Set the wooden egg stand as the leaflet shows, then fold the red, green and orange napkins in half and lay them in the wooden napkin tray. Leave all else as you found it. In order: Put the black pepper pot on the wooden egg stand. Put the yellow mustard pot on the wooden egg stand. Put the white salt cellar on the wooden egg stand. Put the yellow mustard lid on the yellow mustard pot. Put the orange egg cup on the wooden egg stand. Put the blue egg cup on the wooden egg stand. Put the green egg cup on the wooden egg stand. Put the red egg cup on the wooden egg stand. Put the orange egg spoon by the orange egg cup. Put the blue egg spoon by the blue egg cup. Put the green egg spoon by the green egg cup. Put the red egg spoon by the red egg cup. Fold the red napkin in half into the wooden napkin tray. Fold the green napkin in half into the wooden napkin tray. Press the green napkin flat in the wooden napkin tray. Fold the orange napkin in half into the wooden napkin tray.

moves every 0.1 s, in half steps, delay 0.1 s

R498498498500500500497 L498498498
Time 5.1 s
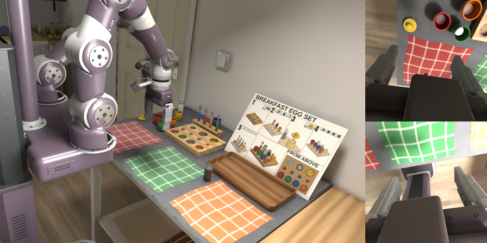C524 R491611490501600500564500423094e457506453 L476622601500600500563500423094e432532559

R508504497502502498500
R522512496503504494495
R544524494507506489500
R564534493509508485494
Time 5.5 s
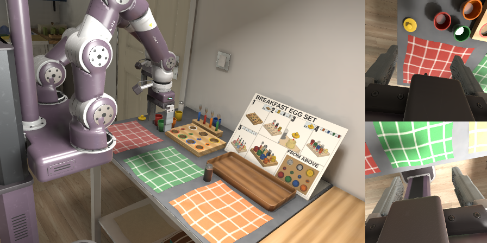C524 R495613489504600502562499422086e458507454 L476622601500600500563500423094e432532559

R575540490511508483500
R579540489512510481494
R581540489512510479500
R579540489512510479494
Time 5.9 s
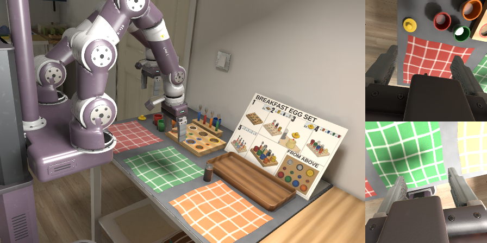C524 R511622488515598510557499418074e467510458 L476622601500600500563500423094e432532559

R579540489512510479500
R579540489512510481494
R579542487510510481500
R577544485510512479500e515572487 Le500502502
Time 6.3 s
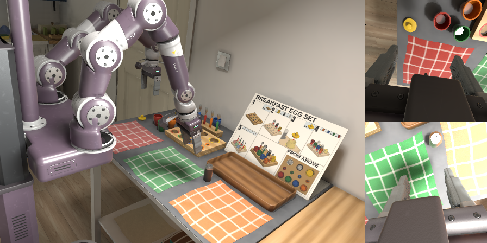C524 R528631487528594517551500414062e479517460 L476622601500600500563500423094e432532559

R561546491509508483500
R540548499 L498498498
R525542506
R515532507
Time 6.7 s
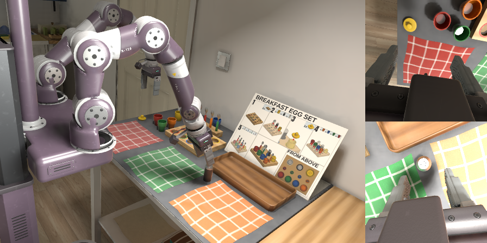C524 R540641486536591520547500412062e483531459 L476622601500600500563500423094e432532559

R506518503
hold
hold
hold
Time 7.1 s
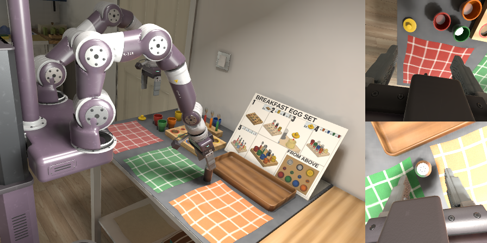C524 R542645487537591520547500412062e485536459 L476622601500600500563500423094e432532559

hold
hold
hold
R498496500
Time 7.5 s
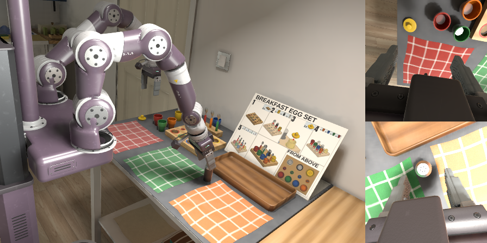C524 R542645487537591520547500412062e484536459 L476622601500600500563500423094e432532559

hold
hold
R500502500500502500497
R506514503
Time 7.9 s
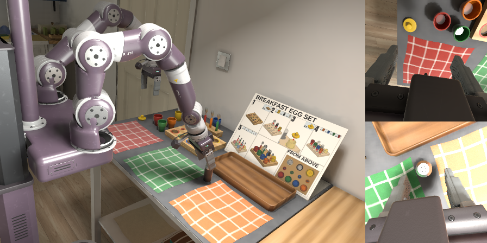C524 R542645487537591520547500412062e484536460 L476622601500600500563500423094e432532559

R511528509500500500494
R513536511
R515536509500500498496
R513530507
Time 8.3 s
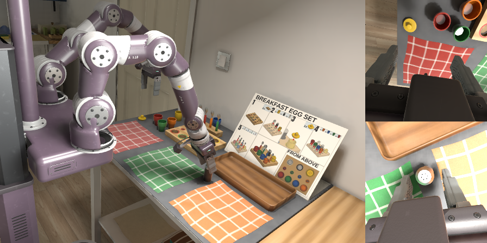C524 R545651489537591519546500411050e488541462 L476622601500600500563500423094e432532559

R506522505
R502510502
hold
hold
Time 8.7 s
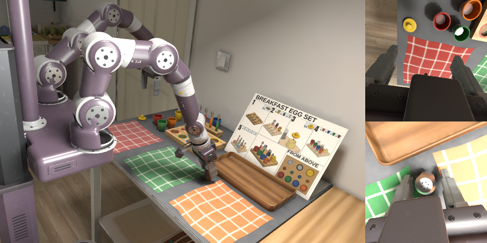C524 R547655490538591519546500411050e490546463 L476622601500600500563500423094e432532559

R498498500502500500460
R498500500502500500460
R500498498500500500467
hold
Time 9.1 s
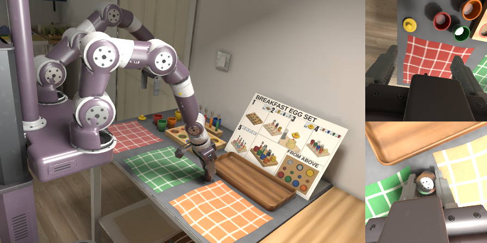C524 R546655490538591520546500411031e489547462 L476622601500600500563500423094e432532559

hold
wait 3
R500498500
Re492508497 Le500502502
R498490500
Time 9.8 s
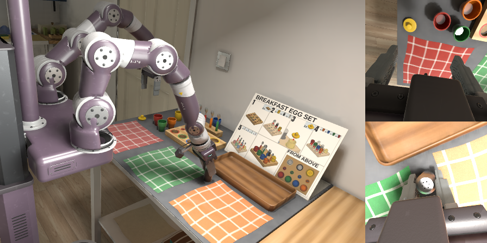C524 R547655490537591520546500411031e490546462 L476622601500600500563500423094e432532559

R498472500
R499450506502498500500
R500428518
R499430538500494500500e491452515
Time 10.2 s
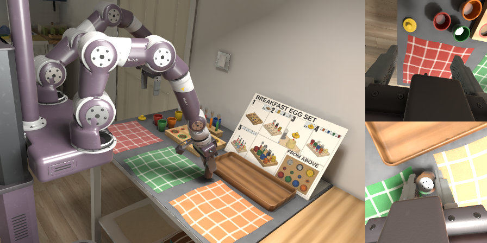C524 R547650491538591520547500412031e487543462 L476622601500600500563500423094e432532559

R500458568500490502500
R502484592500488500500
R500496600500486500500
R501498602502486500500
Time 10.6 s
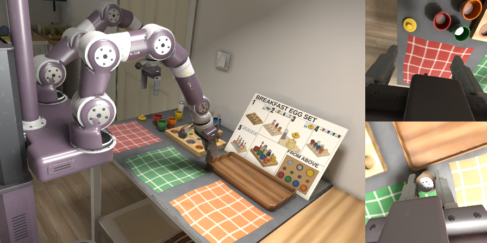C524 R547641504536591521552500414031e487537467 L476622601500600500563500423094e432532559

R499498602502486500500
R498498598502486500500
R498498598502486500500
R500498600502486500500
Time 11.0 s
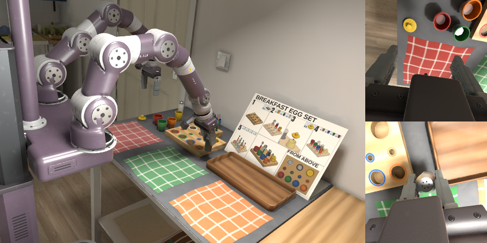C524 R547640525534591524560499420031e489542478 L476622601500600500563500423094e432532559

R500500600502486500500
R498500600502486500500
R498498598502486500500
R500498598502486500500
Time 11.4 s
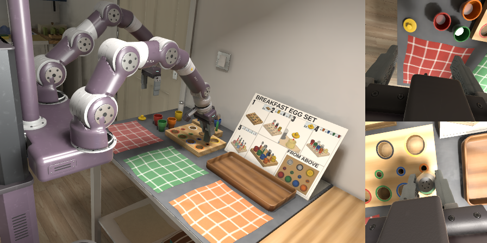C524 R548640547531591527567500426031e491550489 L476622601500600500563500423094e432532559

R500498600504486500500
R500502592504486498500
R498508576502488498500
R498516552502492500500
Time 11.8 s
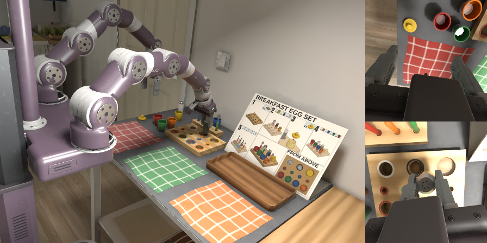C524 R548641568528591530574500433031e493561500 L476622601500600500563500423094e432532559

R498522526
R499522506
hold
hold
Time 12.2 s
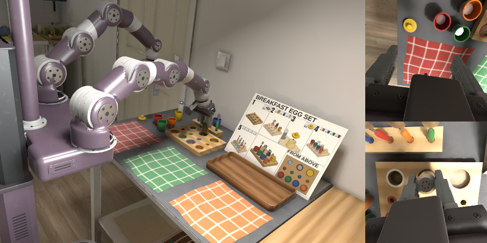C524 R548645575527591532576500435031e493570504 L476622601500600500563500423094e432532559

hold
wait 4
R498496496
hold
hold
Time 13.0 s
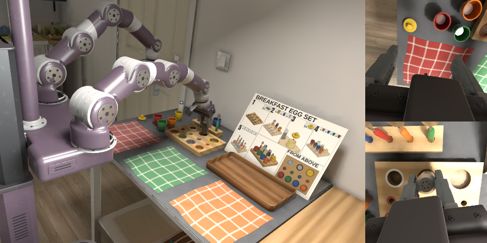C524 R548645575527591532576500435031e493570504 L476622601500600500563500423094e432532559

hold
R498498498
R494502499
R492504497
hold
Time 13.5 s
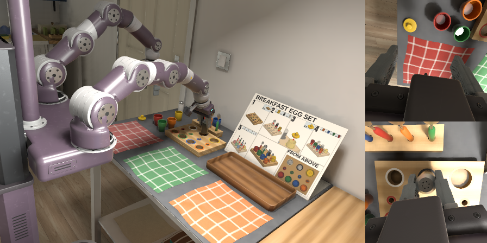C524 R547646575527591532576500435031e493570504 L476622601500600500563500423094e432532559

R498502498
R498506498
R498508496
R500508496
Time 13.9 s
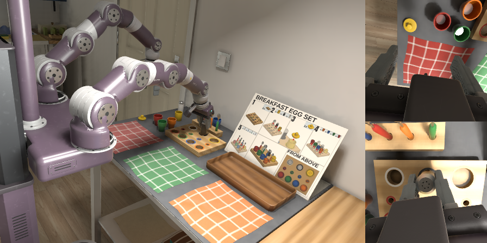C524 R547647575527591532576500435031e493571504 L476622601500600500563500423094e432532559

R500508498
R498508498
R498510498
R498510496
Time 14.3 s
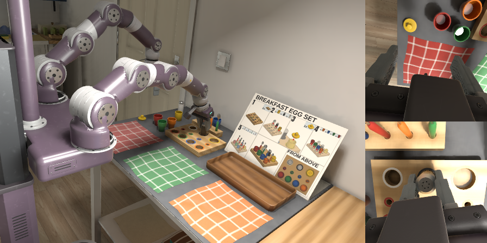C524 R547650575527591532576500435031e493572504 L476622601500600500563500423094e432532559

R500508496
R500508496
R498508498
R498510498
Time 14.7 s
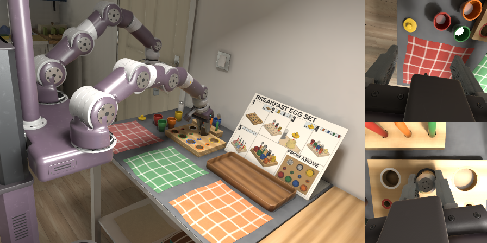C524 R547652575527591532576500435031e493574504 L476622601500600500563500423094e432532559

R500498498
hold
R498498498
hold
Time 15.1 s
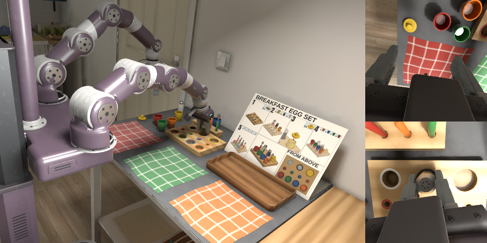C524 R547652575527591532576500435031e494574504 L476622601500600500563500423094e432532559

hold
hold
R500498496500500500524
hold
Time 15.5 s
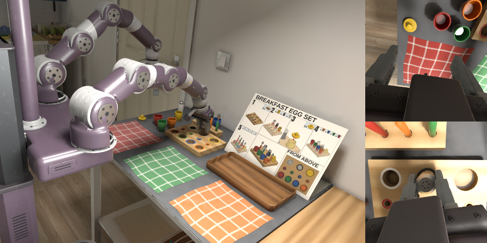C524 R547652575527591532576500436031e493574504 L476622601500600500563500423094e432532559

hold
R498498498
R498494498
R494480495
R491460487
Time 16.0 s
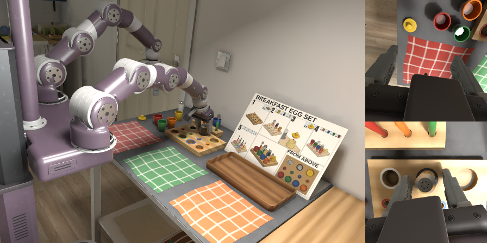C524 R547651575527591532576500436055e493573504 L476622601500600500563500423094e432532559

R484436479
R477422466
R469432444496502504500
R463454423493504509500
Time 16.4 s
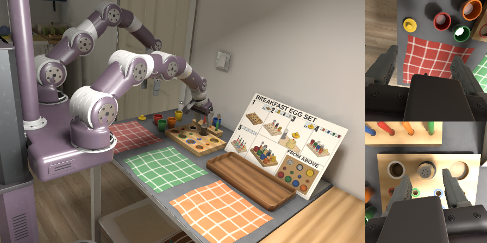C524 R544640571527590533576500436055e490560500 L476622601500600500563500423094e432532559

R460472411491506511500
R458484405489506511500
R458488405489506511500
R458486405489506511500
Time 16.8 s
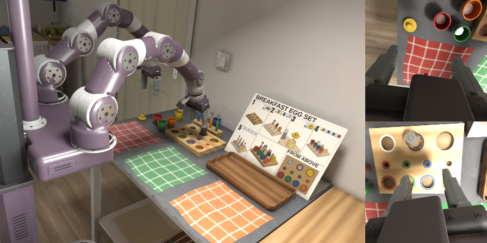C524 R536633553523594527574501433055e486544491 L476622601500600500563500423094e432532559

R458486403489504511500
R458488405489504511500
R458488405489506511500
R458486405489506509500
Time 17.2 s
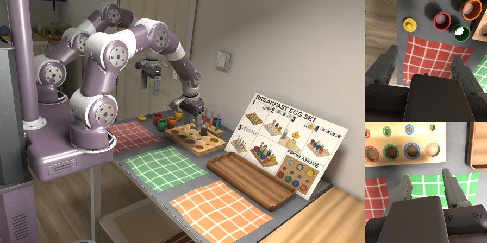C524 R527631533517596520572502430055e481534480 L476622601500600500563500423094e432532559

R458486405489506511500
R458488403489506511500
R458488405489504511500
R458486405489504511500
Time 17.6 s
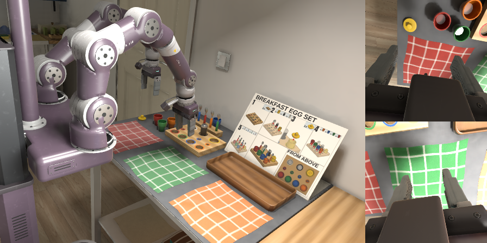C524 R518629513511599513568502427055e475526470 L476622601500600500563500423094e432532559

R456486405487506511500e479466464 Le504502500
R458488407489506509500e485460469 Le504502500
R463488417491504509500e490464475 Le504502500
R468490428491504509500e492472481 Le500502502
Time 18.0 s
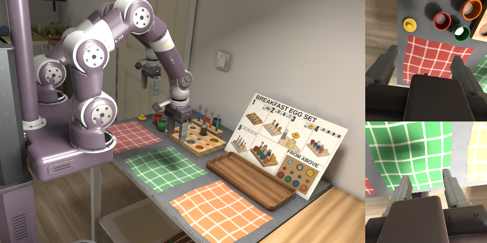C524 R510626493505600506566501425055e470519461 L476622601500600500563500423094e432532559

R476492448493504507500e495480488
R483494465494502504500e501484494 Le502500502
R490496481
hold
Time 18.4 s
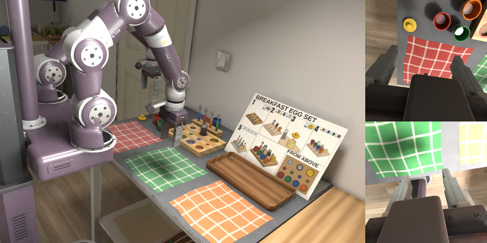C524 R505624482501600501564501423055e468514457 L476622601500600500563500423094e432532559

hold
hold
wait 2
R500492498 L498490498
R500480498e502482502 L498478498e500484500
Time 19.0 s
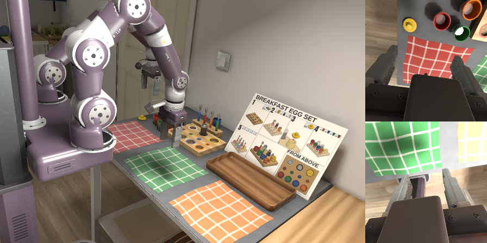C524 R504625481500600501564500423055e468514457 L476622601500600500563500423094e432532559

R498466498e504466504 L498466498e502468502
R498454498e502456502 L498454498e502458502
R498446498e496454498 L498446498e500456500
R498450498e498456498 L500448500e500458500
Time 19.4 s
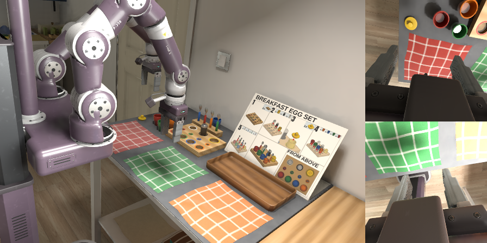C524 R505618481500600501564500423055e468507457 L476615601500600500563500423094e432525559

R498454500e500458500 L500452498e500458500
R498456500e502458502 L498456498e500460500
R500460498e502462502 L498460498e500462502
R498462498e502462502 L498462500e502462502
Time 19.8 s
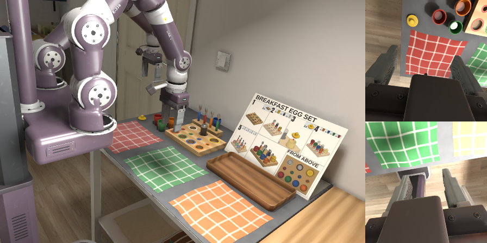C524 R504608481500600501564500423055e467498456 L476605601500600500563500423094e432516559

R498458498e502460502 L498458498e502460502
R498454498e500458502 L498454498e500458500
R498456498e502458502 L498456498e500460500
R498460498e502462502 L498460498e502462502
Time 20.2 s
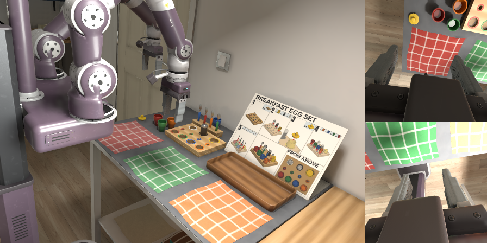C524 R504599481500600500564500423055e467489456 L476596601500600500563500423094e432507559

R498460500e504462504 L500460498e502462502
R500466500e506462505 L500466498e502464502
R500478498e510472505 L498476498e504472504
hold
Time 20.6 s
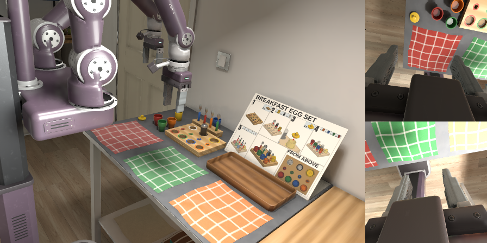C524 R505591481500600501564500423055e468480457 L476588601500600500563500423094e432499559

R498496498
hold
hold
hold
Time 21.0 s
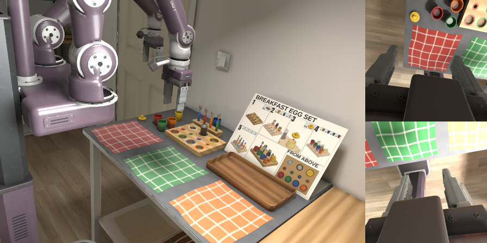C524 R505590481500600501564500423055e468479457 L476587601500600500563500423094e432497559

B500501500
B499506498
B497514495
B495522493
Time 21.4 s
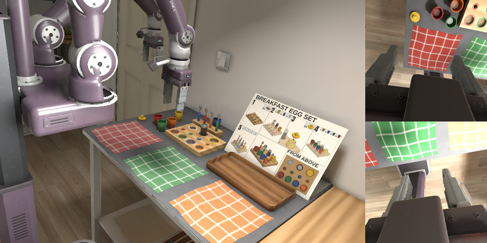C524 R504590481500600501564500423055e468479458 L476587601500600500563500423094e432497560

B494531490
B493539487
B491546485
L498500502 B490553483
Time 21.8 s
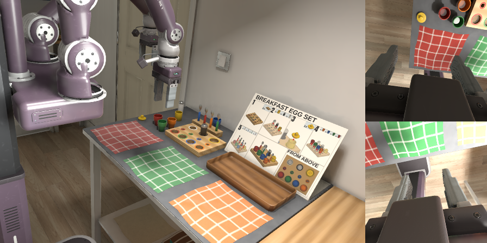C524 R494590486500600501562500421055e457478464 L470586607500600500561500421094e424497567

B489558481
B488563480
B488566479
B487568478
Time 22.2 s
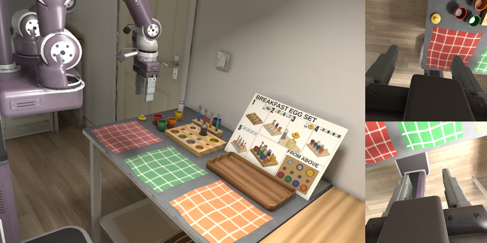C524 R476590498500600501557500418055e438479477 L458587620500600500556500417094e411497582

B487570477
B487570477
B487569478
B488566479
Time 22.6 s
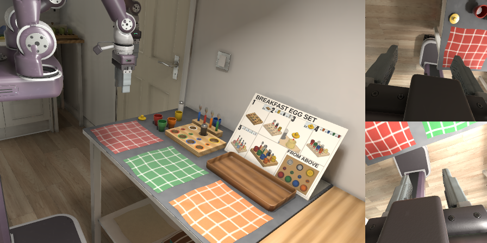C524 R454590513500600501551500414055e415479495 L445587636500600500551500414094e395497601

B488563480
B489559481
B490554483
B491547485
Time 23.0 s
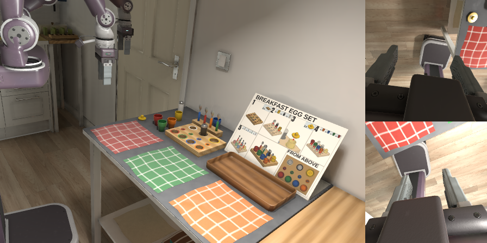C524 R436590528500600500546500411055e395479512 L434587652500600500545500411094e382497620

B492540487
B494532489
B495524492
B497515495
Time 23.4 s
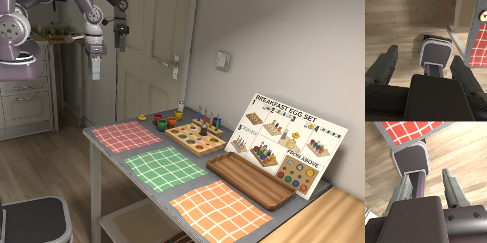C524 R424589539501600500543500409055e383479524 L427587662500600500542500409094e374497632

B499507498
hold
hold
hold
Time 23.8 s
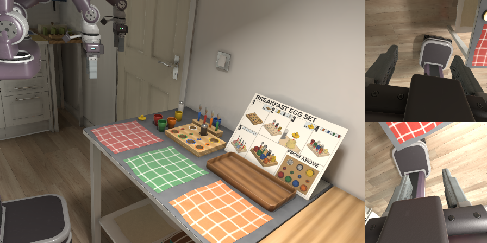C524 R421590541500600500542500409055e381479527 L426587664500600500541500409094e372497635

hold
hold
B500501499
B500503495
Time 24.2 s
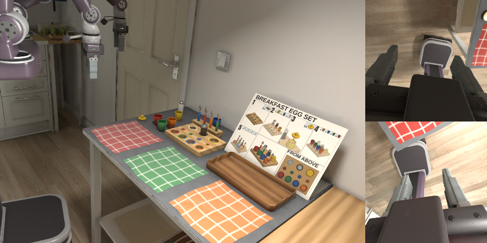C524 R422590541500600500542500409055e380479527 L426587664500600500541500409094e372497635

B501506488
B502510481
B503514475
B503518469
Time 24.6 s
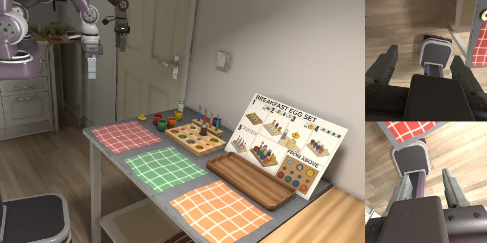C524 R420590539500600501539500408055e379479528 L429587663500600500538500408094e374497636

B504522463
B505525456
B506528450
B506530446
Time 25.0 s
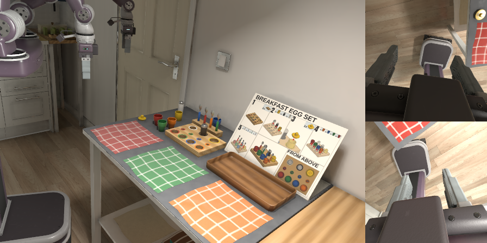C524 R416590538500600500528500404055e373479531 L437587660500600500528500404094e381497639

B507534440
B508536436
B508538432
B509541427
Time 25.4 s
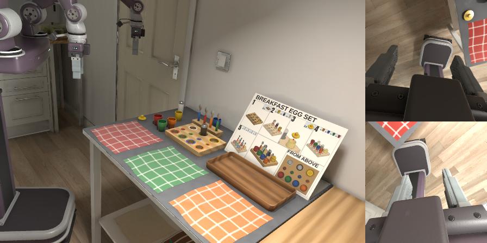C524 R409590537501600500511500401055e365479537 L451587652500600500510500401094e392497642

B509542425
B510544421
B511546419
B511547417
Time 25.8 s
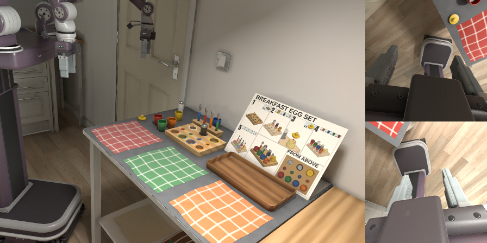C524 R399590536501600500489500401055e357479546 L466587640500600500488500401094e406497643

B511547416
B511548414
B511548413
B511547415
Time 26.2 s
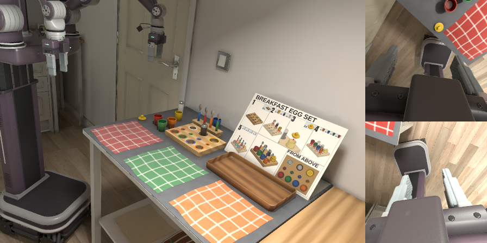C524 R388590539501600500464500407055e350479559 L480587622500600500463500407094e422497640

B512548415
B511547416
B511546417
B510545420
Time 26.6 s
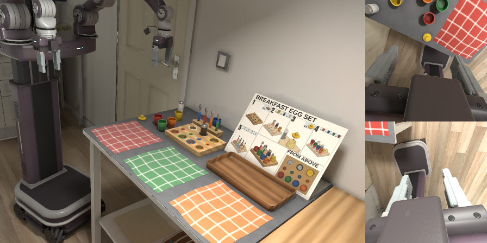C524 R379590544501600500442500419055e347479573 L488587601500600500441500419094e437497633

B510543423
B509541426
B509540429
B508538433
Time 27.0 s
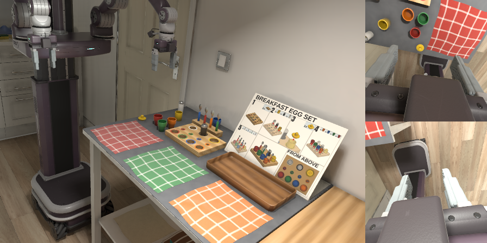C524 R372589551501600500424500434055e347479586 L491587581500600500424500435094e448497624

B507534439
B507532443
B506529448
B505526454
